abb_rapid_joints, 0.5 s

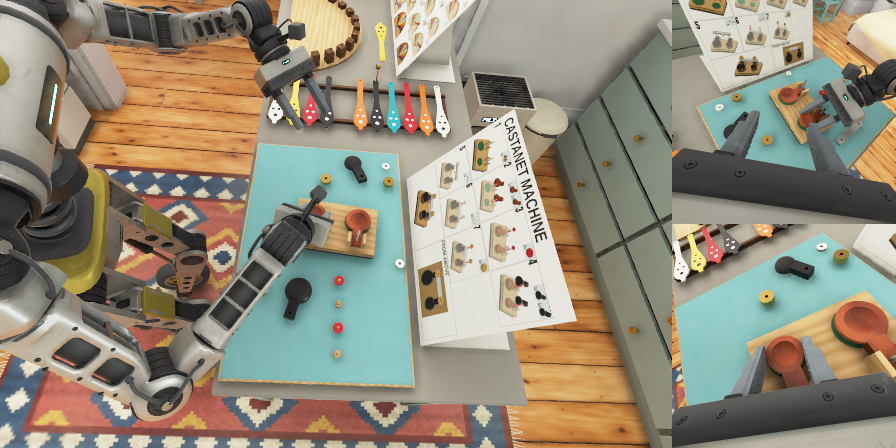R joints 20 26 -33 106 -131 61 -19, 472 -52 56, 42 61 -67, 83 -56 0, 44. L joints 38 40 -31 114 -108 65 -14, 487 87 213, 41 -71 -57, -86 -50 0, 61. Torso joints 445. Base. Camera 367 -435 745, 18 44 -88, 97 -24 8
T_ROB_R: MoveAbsJ [19.7,26.3,-33.1,106.2,-131.5,60.9,-19.2], vmax, fine, tool0;
T_ROB_R: g_MoveTo 43.9;
T_ROB_L: MoveAbsJ [37.7,39.7,-31.1,113.6,-107.9,65.3,-14.3], vmax, fine, tool0;
T_ROB_L: g_MoveTo 60.7;
Set_torso [444.6];
Set_base [0.0,0.0,0.0];

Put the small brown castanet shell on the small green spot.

T_ROB_R: MoveAbsJ [19.6,26.3,-33.2,105.9,-131.5,60.6,-19.5], vmax, fine, tool0;
T_ROB_R: g_MoveTo 57.9;
Set_base [0.2,0.0,0.0];
